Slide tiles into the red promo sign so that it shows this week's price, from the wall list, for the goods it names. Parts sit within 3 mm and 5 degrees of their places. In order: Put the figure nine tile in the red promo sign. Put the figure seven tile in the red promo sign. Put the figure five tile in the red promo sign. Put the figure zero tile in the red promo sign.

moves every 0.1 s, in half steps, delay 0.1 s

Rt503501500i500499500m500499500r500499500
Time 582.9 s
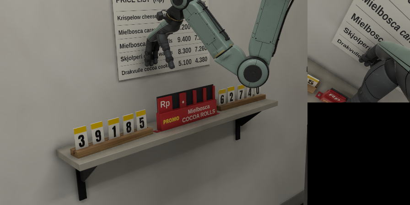C514 R503546578500600500439500579115t519487648i527625649m505626650r484626645e580552539

Rt499510501i501501499m500483501r500488502
Rt497523503i501496501m500483501r500484503
Rt496539503i500492502m500483500r500485502
Rt499539500i500489502m500488499r500490500
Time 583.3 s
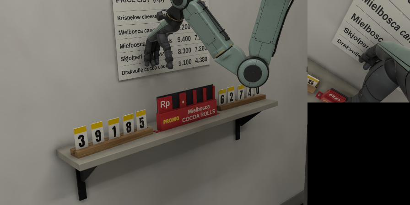C514 R503546578500600500439500579095t518503650i528623649m505610651r484613648e580552539

Rt503538496i500493501r500494499
Rt505537492i500495501r500495499
Rt506532491i500494500r500495498
hold
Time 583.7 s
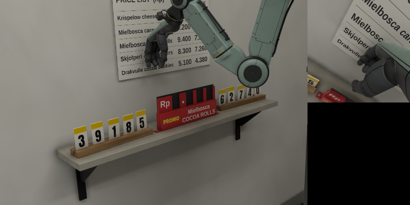C514 R503546578500600500439500579035t521552646i528613651m505601650r484604647e580552539

hold
Ri499495499
Ri499495499
Ri500495499
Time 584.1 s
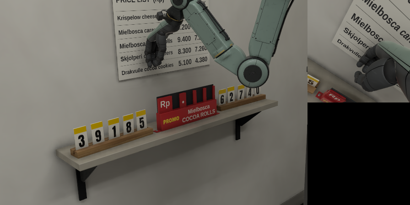C514 R503546578500600500439500579017t524567641i527605651m505601650r484601645e580552539

Ri500496499
B496500500
Ri500499500 B486500500
B474500500
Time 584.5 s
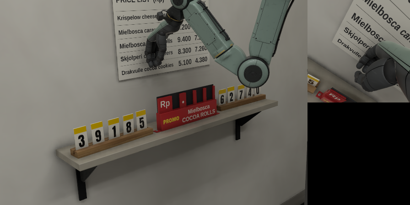C514 R503547577500600500439500579014t524567641i527600650m505601650r484601645e580552538

B462500500
B453500500
B448500500
B447500500
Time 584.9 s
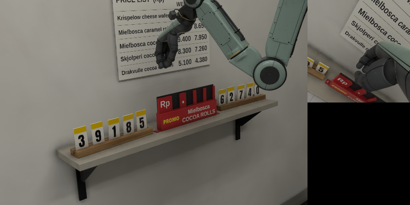C514 R514546563500600500439500579014t524567641i527600650m505601650r484601645e589552526

B450500500
B457500500
B466500500
B478500500
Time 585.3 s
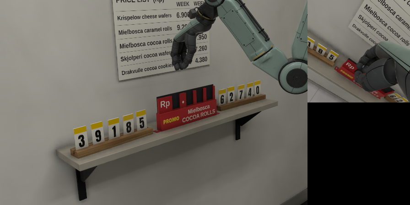C514 R527546546500600500439499579014t524567641i527600650m505601650r484601645e603552509

B490500500
hold
hold
hold
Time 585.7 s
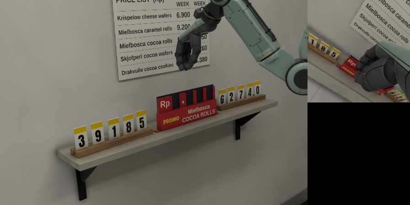C514 R529546543500600500439500579014t524567641i527600650m505601650r484601645e607553504

hold
hold
hold
hold
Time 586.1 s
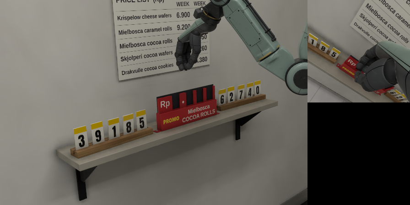C514 R529546543500600500439500579014t524567641i527600650m505601650r484601645e606552504

R493504499503500503500
R488508495509500508500
R479514490517500514500
R469520487524498518500
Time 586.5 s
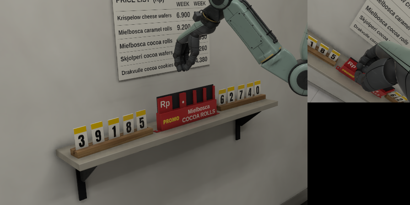C514 R527547543496600505439494579014t524567641i527600650m505600650r484601645e608553503

R461526487527498521500
R456530486527498524500
R452532485529498525500
R449532485529498525500
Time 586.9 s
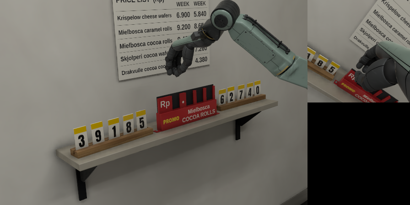C514 R517553541481595524441469575014t524567641i527600650m505600650r484601645e620555498

R442534484529498525500
R435538483529496525500
R421542482526494522500
R409544479521496518500
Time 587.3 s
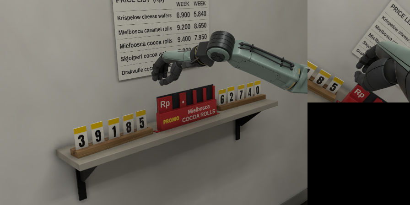C514 R503560538465583543447444564014t524567641i527600650m505600650r484601645e625555497

R404542480512496510500
R404542480505496504500
R410536485500496500500
R415532488498496499500
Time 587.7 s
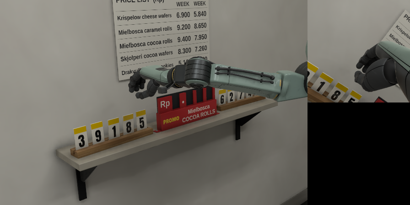C514 R482569534459577549450436558014t524567641i527600650m505600650r484601645e613554496

R421528487494496498500
R425526488491496495500
R430522489491496492500
R433520492488498490500
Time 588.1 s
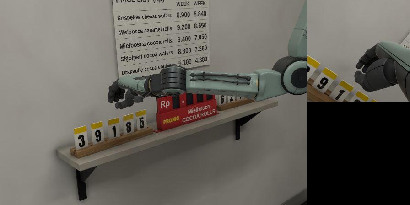C514 R465576531460580545446440559014t524567641i527600650m505600650r484601645e596550495

R440516493485498490500
R447514494485498490500
R460510497488498490500
R473504498491498492500
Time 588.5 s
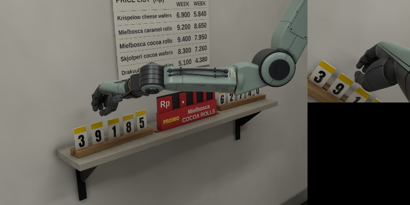C514 R453580529467587536441451564014t524567641i527600650m505600650r484601645e581543495

R489502498
R497500500
R500498500
hold
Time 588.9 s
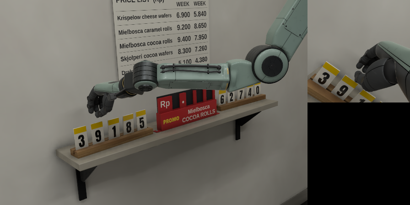C514 R451581529469589533439454565014t524567641i527600650m505600650r484601645e577541495

R500502500498500499500
R497514500497500497500
R493526502495500496500
R493534502
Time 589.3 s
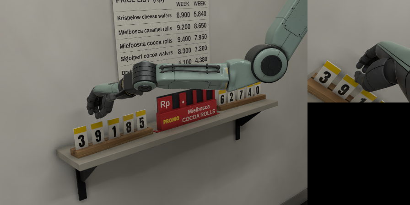C514 R450583529470590532438456565014t524567641i527600650m505600650r484601645e576540495

R496536502498500499500
R499530502
R499520502
R499510502
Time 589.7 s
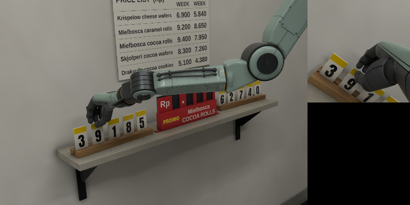C514 R449590529471591531438458566014t524567641i527600650m505600650r484601645e574539496

hold
hold
hold
Ri500488500m500489500
Ri502493502m500489501
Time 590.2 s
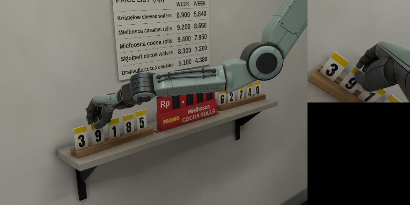C514 R449591529471591531438457566014t524567641i527600650m505600650r484601645e573538496

Ri501493502m500489501
Ri501492502m500490500
hold
Ri499489500
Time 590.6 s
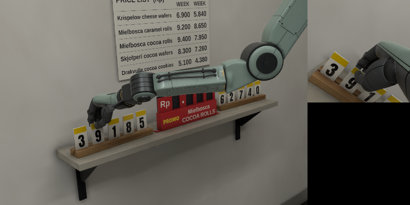C514 R449591529471591531438457566000t524567641i529588652m505585651r484601645e573538496

Rt500500499i499488499m500496499
Rt499500498i499486498m500495498
Rt499501497i499484497m500495498
Rt500504496i499483496m500497498
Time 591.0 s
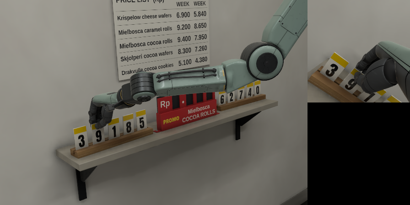C514 R449590529471590531438457566000t523564641i528580652m505581649r484601645e573538496

Rt500508495i499484495m500499499
Rt501513495i499484495m500503501
R502500501
R502486501
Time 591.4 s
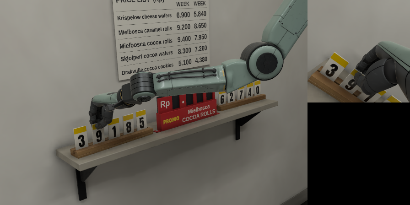C514 R449590529471590531438457566000t523564641i527578652m505581649r484601645e573538496

R500470500t501505498
R501444496t502507497
R508426491502500501500t503510496
R523420486506500505500t504513494m500499500
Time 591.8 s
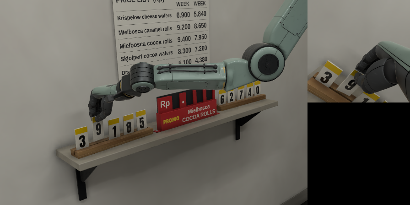C514 R450582529471590531438457566000t523563642i527577652m505583650r484601645e574539496

R539420486509500508500t505516492m500498499
R558432503511500509500t506518490m500496499
R576448526512502510500
R587470544512502510500
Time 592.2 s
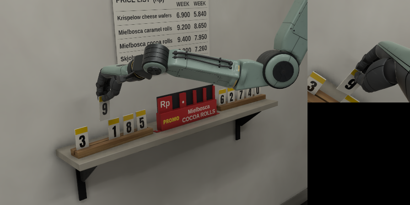C514 R460566528465586537441449563000t523566641i528579652m505584650r484601645e584544494

R589482553511502509500
R589490556511502509500
R589492556511502509500
R588494558508502507500
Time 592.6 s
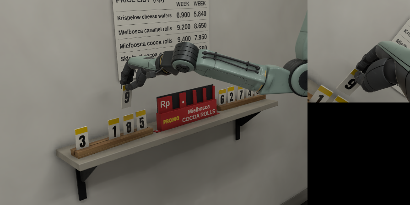C514 R479561540459580544446440559000t523566641i528579652m505584650r484601645e603552497

R588494560507504504500
R587494562506504502500
R584494562
R578494563498502499500
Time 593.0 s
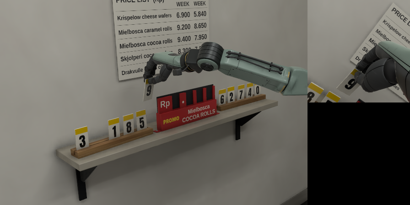C514 R498559553457577547448436557000t523566641i528579652m505584650r484601645e622555498

R574492564495504496500
R568492565492504493500
R564494564489502491500
R560494562491502489500
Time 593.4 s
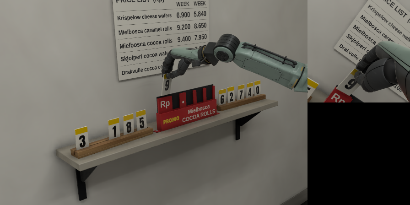C514 R514558567461581544447441561000t523566641i528579652m505583650r484601645e632555496

R558492561489502488500
R557494560488502490500
R554496557488502490500
R549496556489502488500
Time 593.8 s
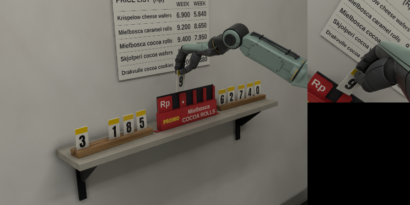C514 R527557580468587536443451566000t523566641i528579652m505583650r484601645e631555496

R542498552491502489500
R527502542491502492500
R512504529494502495500
R503502515
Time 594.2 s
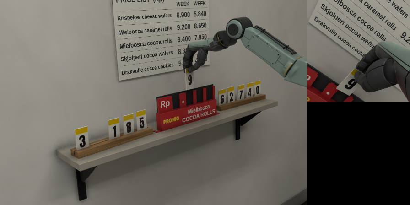C514 R535557590474592530441460570000t524566641i528579652m505583650r484601645e626555500

hold
hold
hold
R497504500503506500500
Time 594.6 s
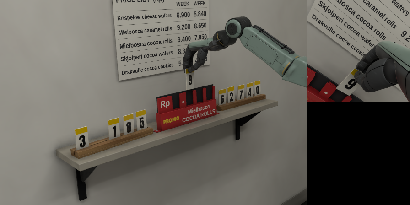C514 R535557591474592530441461570000t524566641i528579652m505583650r484601645e625555501

R496508502506512500500
R493508502506516500500
R493506502504516501500
R495504503
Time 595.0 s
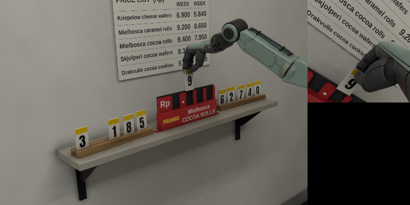C514 R534559592477591535447458574000t524566641i528579652m505583650r484601645e625555500

R496504505
R497504503
R499506502
R500508500
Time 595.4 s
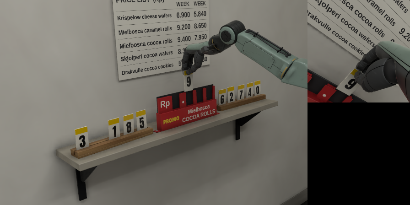C514 R533560593478591536449458575000t524566641i528579652m505583650r484601645e625555501

R501510498
hold
hold
hold
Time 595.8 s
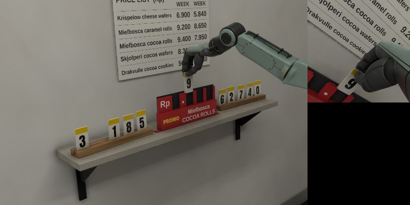C514 R533561592478591536449458575000t524566641i528579652m505583650r484601645e626555500

R500510500
R500524500
R500536500
R500540500
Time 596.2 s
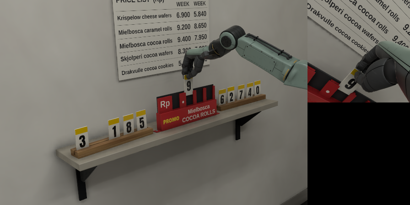C514 R533565592478591536449458575000t524566641i528580652m505583650r484601645e626555499

R500540500
R500534500
R501524498
R501516498
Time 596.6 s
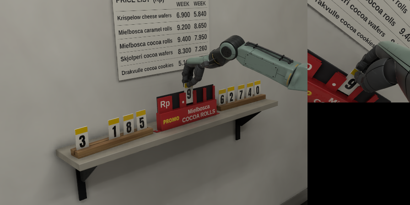C514 R533573592478591536449458575000t524566641i528580652m505583650r484601645e628555498

R500508500
Rt500501498m500498499
Rt500502497m500497499
Rt501503496m500496499
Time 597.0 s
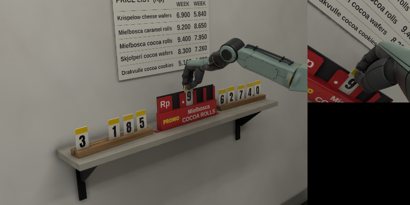C514 R533575593478591536449458575000t523564641i528579652m505583650r484601645e629555497

Rt502506495i500507500m500507500
Rt503510494i500513501m501511500
Rt503513494i499514501
Rt503511497i499516500m500512500
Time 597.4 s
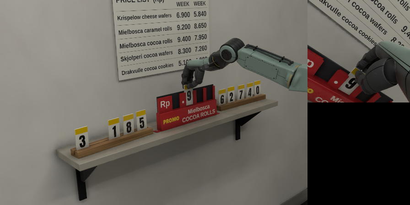C514 R533575592478591536449458575001t525569637i527587653m506590650r484601645e629555497

Rt501506501i500512500m499509500
Rt500501503i501505500m499506500
Rt499496504
Rt498491504i501498500
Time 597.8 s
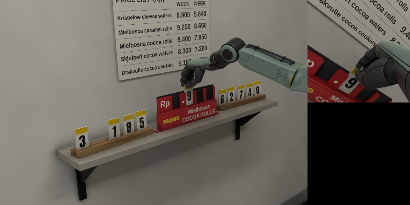C514 R534574592478591536449458575009t525571640i527599653m505600650r484601645e629555497

Rt498489502i500498500
Rt498487501
Rt499494499
Rt501504497i500501498
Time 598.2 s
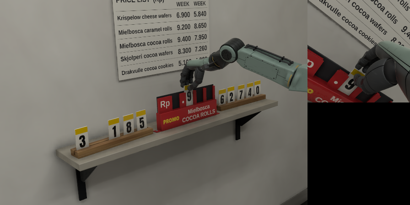C514 R533575593478591536449458575021t522558643i528597653m505600650r484601645e629555497

Rt501509497i500504498
Rt501508498
R504494495i500502499
R508482491
